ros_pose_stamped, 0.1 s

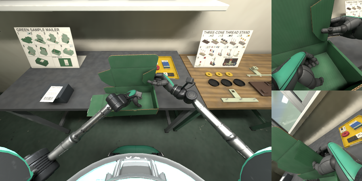R 484 -78 924, 10 99 -13, 100 -10 2, 9, tips 15 38 123, 21 61 125, 4 63 125, -12 66 121, -28 68 109. L 410 -27 810, -3 -52 -85, -100 -1 4, 44, tips 15 -17 125, 21 -76 126, 4 -77 126, -12 -78 122, -28 -78 110. Base. Head 0 47. Camera 123 0 1305, 60 0 -80, 0 -100 0
right_pose: {position: {x: 0.4845, y: -0.0785, z: 0.9243}, orientation: {x: -0.553, y: -0.510, z: -0.492, w: 0.438}}
right_gripper: {position: 0.0093}
right_thumb: {thumb_x: 0.0149, thumb_y: 0.0378, thumb_z: 0.1227}
right_index: {index_x: 0.0213, index_y: 0.0611, index_z: 0.1249}
right_middle: {middle_x: 0.0044, middle_y: 0.0631, middle_z: 0.1248}
right_ring: {ring_x: -0.0123, ring_y: 0.0662, ring_z: 0.1210}
right_little: {little_x: -0.0276, little_y: 0.0679, little_z: 0.1093}
left_pose: {position: {x: 0.4096, y: -0.0270, z: 0.8098}, orientation: {x: 0.688, y: -0.672, z: 0.178, w: 0.206}}
left_gripper: {position: 0.0443}
left_thumb: {thumb_x: 0.0153, thumb_y: -0.0172, thumb_z: 0.1245}
left_index: {index_x: 0.0214, index_y: -0.0764, index_z: 0.1258}
left_middle: {middle_x: 0.0037, middle_y: -0.0766, middle_z: 0.1255}
left_ring: {ring_x: -0.0122, ring_y: -0.0782, ring_z: 0.1220}
left_little: {little_x: -0.0279, little_y: -0.0785, little_z: 0.1097}
base: {forward: 0.0000, left: 0.0000, turn_left: 0.000}
head: {pan: 0.000, tilt: 0.819}

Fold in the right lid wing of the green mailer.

right_pose: {position: {x: 0.4852, y: -0.0774, z: 0.9232}, orientation: {x: -0.553, y: -0.510, z: -0.491, w: 0.440}}
right_gripper: {position: 0.0112}
right_thumb: {thumb_x: 0.0150, thumb_y: 0.0354, thumb_z: 0.1236}
right_index: {index_x: 0.0207, index_y: 0.0603, index_z: 0.1247}
right_middle: {middle_x: 0.0047, middle_y: 0.0622, middle_z: 0.1243}
right_ring: {ring_x: -0.0123, ring_y: 0.0667, ring_z: 0.1210}
right_little: {little_x: -0.0275, little_y: 0.0672, little_z: 0.1093}
left_pose: {position: {x: 0.4064, y: -0.0293, z: 0.8006}, orientation: {x: 0.687, y: -0.671, z: 0.172, w: 0.219}}
left_gripper: {position: 0.0440}
left_thumb: {thumb_x: 0.0150, thumb_y: -0.0168, thumb_z: 0.1247}
left_index: {index_x: 0.0219, index_y: -0.0760, index_z: 0.1258}
left_middle: {middle_x: 0.0037, middle_y: -0.0771, middle_z: 0.1262}
left_ring: {ring_x: -0.0133, ring_y: -0.0813, ring_z: 0.1239}
left_little: {little_x: -0.0285, little_y: -0.0785, little_z: 0.1095}
base: {forward: 0.0000, left: 0.0002, turn_left: 0.000}
head: {pan: 0.000, tilt: 0.818}
